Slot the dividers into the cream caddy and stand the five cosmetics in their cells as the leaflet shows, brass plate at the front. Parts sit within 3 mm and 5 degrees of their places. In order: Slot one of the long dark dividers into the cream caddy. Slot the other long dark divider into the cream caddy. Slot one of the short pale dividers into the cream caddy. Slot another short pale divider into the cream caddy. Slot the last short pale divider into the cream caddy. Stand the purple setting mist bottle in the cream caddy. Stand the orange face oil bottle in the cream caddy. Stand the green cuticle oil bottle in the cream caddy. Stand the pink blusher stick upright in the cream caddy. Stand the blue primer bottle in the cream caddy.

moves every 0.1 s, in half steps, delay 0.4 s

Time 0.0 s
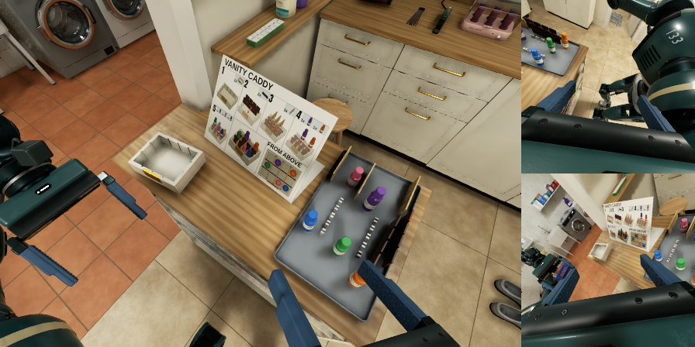C557 R520570260466545583590541515110e581605196 L447592272565558451448487416110e365614278

hold
B500501503
B501504511
B502508523
B503512534
B503516544
B504519553
B504522561
B504524568
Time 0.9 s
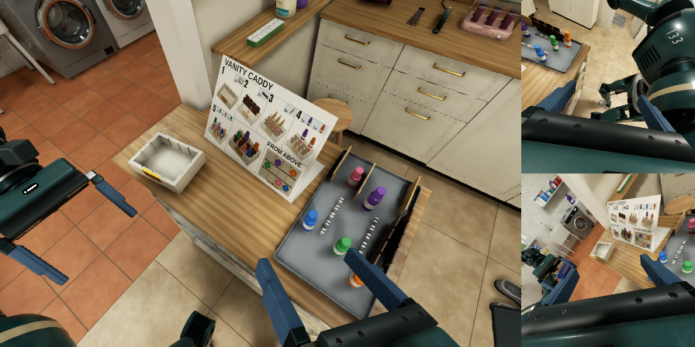C557 R513570266461545580589541521110e578605206 L439592274568558455454487412110e357614274

B504526573
B505527575
B505528577
B505528577
B504527575
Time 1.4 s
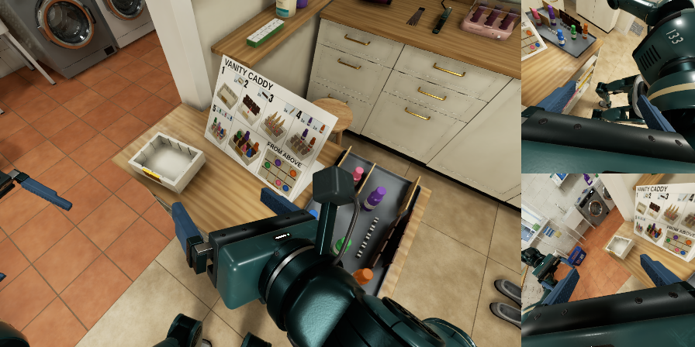C557 R480570287441545567580541544110e561605243 L406592275578558475479487403110e330614256

B504525571
B504523566
B504521559
B503518551
B503515542
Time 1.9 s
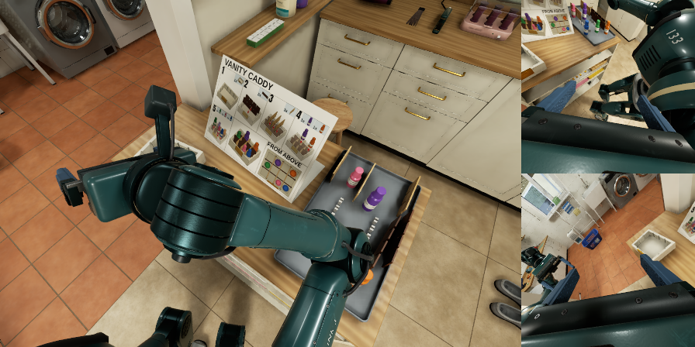C557 R440570298424545547564541565110e529605279 L373592266581558498507487401110e304614226

B502511532
B502507521
B501503510
hold
hold
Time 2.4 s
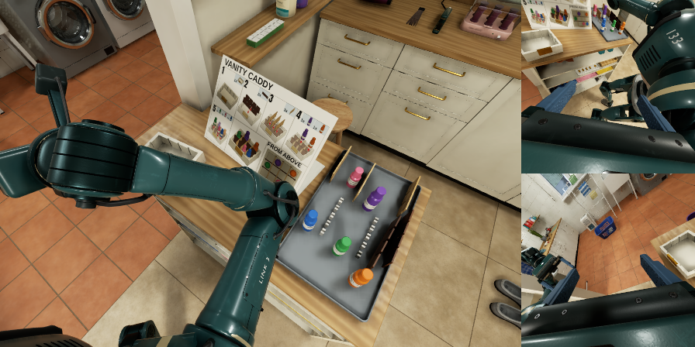C557 R417570300418545535554541574110e505605297 L356592257581558511522487403110e293614204

hold
hold
R506470502500502500460
R520446504501504498460
R553454511501512496460
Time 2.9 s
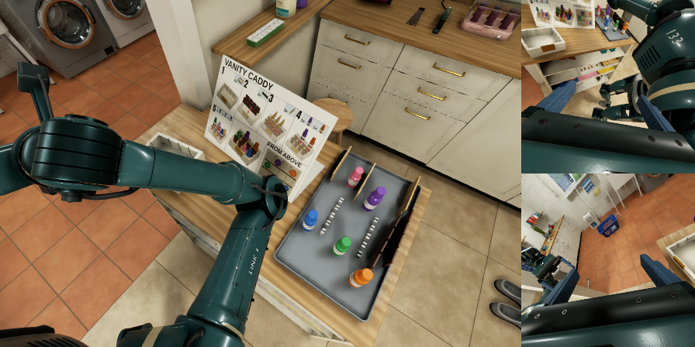C557 R415570300417545534552541575110e503605299 L354592256581558512524487404110e293614202

R586480518502520494460
R604506521502522492460
R606528522502524492460
R604538521500524492460e581538450
R604540521500524492460e575538442
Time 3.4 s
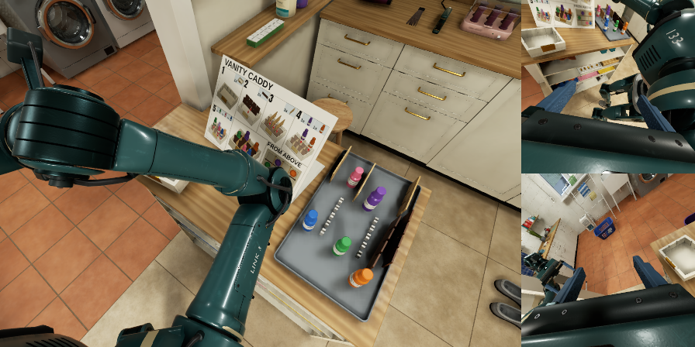C557 R426561302422547541560539570077e508597298 L354592256581558512524487404110e292614202

R606540522500524492463e586528422
R608540522500524492500e594520402
R609538520498526491500e579522404
R607538520498524491500e553530415
R605538519498524491500e529544433
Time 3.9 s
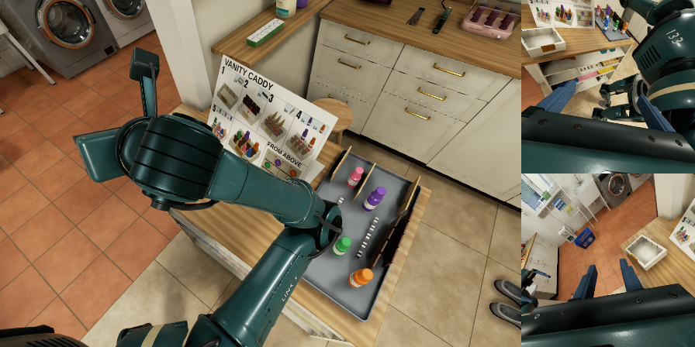C557 R458572308438551559578533554028e531605282 L354592256581558512524487404110e292614202

R607540518498526491500e513552446
R610542516498528491500e512548441
R609542512496528491500e518538430
R610542506496528491500e511534432
R610544500496530493500e500538442
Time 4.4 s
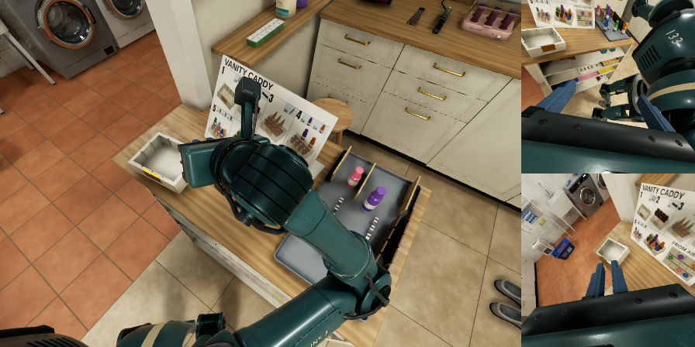C557 R484581312455556570589527536013e544615260 L354592256581558512524487404110e292614202

R611548496494532492500e501536436
R610550492494532492500e499530435
R608548487494532492500e497528437
R609550483494532492500e492528442
R607552476492534492500e490524439
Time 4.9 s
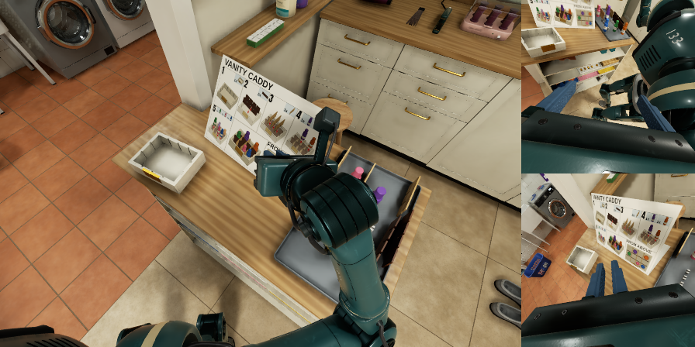C557 R514593313479561577597520510013e546626243 L354592256581558512524487404110e292614202

R606552472491534493500e487524444
R605552467491534493500
R604552463491536493500
R603554460490536493500
R598556461489534495500
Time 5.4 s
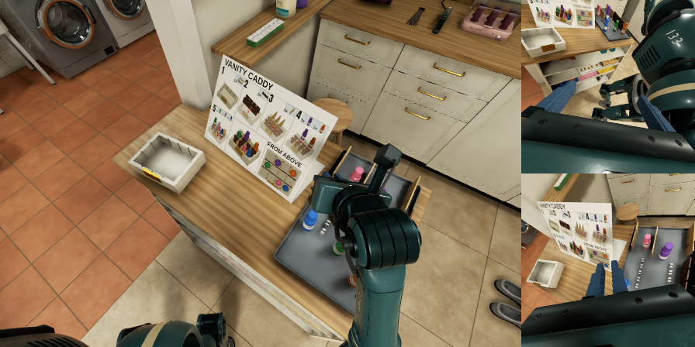C557 R546607307509566574597512478013e544633226 L354592256581558512524487404110e292614202

R594562462491534495500
R589570465493532496500
R575582469492528498500
R561592474492522498500
R543598481494516498500
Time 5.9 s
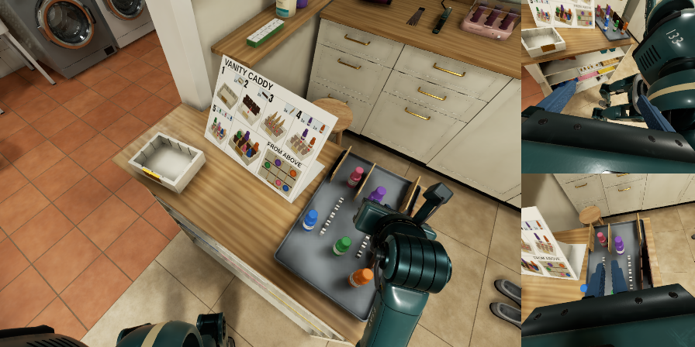C557 R572622297534571562585504448013e539639217 L354592256581558512524487404110e292614202

R526594489498510499500
R512574493500506500500
R505550497
R500526500
R498510499
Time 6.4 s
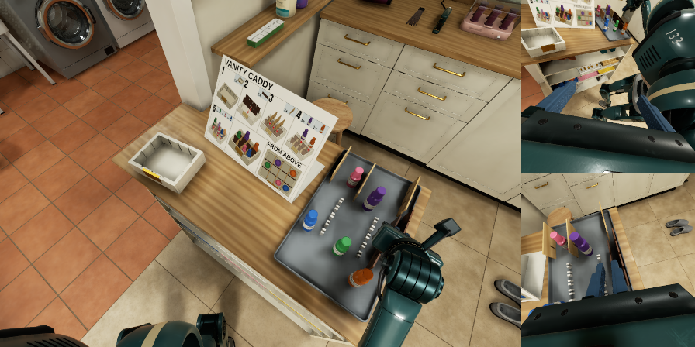C557 R585644292544573553577500436013e530646209 L354592256581558512524487404110e292614202

R500502500
hold
R499500502
hold
hold
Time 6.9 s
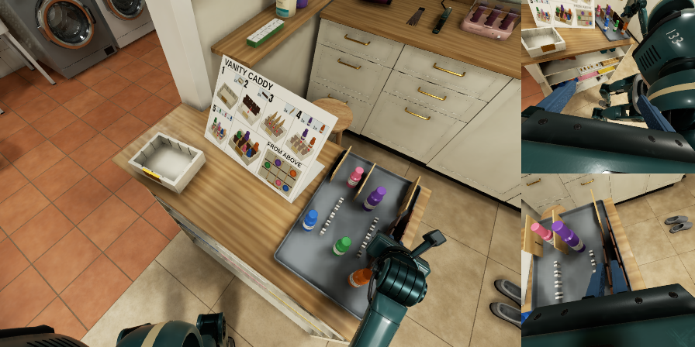C557 R586651291545573552576500435013e527649207 L354592256580558512524487404110e292614202

hold
R498512508498498499500
R496526513
R499528512500498500500
R504526507
R504522507
R504524507
